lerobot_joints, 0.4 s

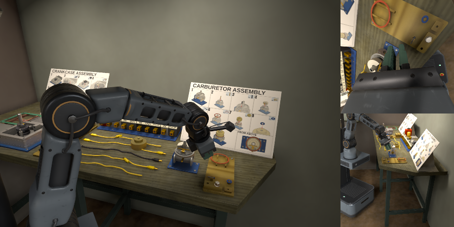R joints 0 7 103 11 42 10, 554 22 111, 48 12 -87, -22 -94 -25, 12. Torso joints 305. Base. Camera 92 -457 514, 50 78 -37, 85 -53 2
{"j1.pos": 0.2, "j2.pos": 7.1, "j3.pos": 102.8, "j4.pos": 10.7, "j5.pos": 41.7, "j6.pos": 10.2, "grip.pos": 12, "t1.pos": 305.3, "forward.pos": 0.0, "left.pos": 0.0, "turn_left.pos": 0.0}

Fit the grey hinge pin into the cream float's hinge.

{"j1.pos": 2.3, "j2.pos": 7.9, "j3.pos": 107.2, "j4.pos": 7.5, "j5.pos": 33.4, "j6.pos": 26.9, "grip.pos": 12, "t1.pos": 305.3, "forward.pos": 0.0, "left.pos": 0.0, "turn_left.pos": 0.0}
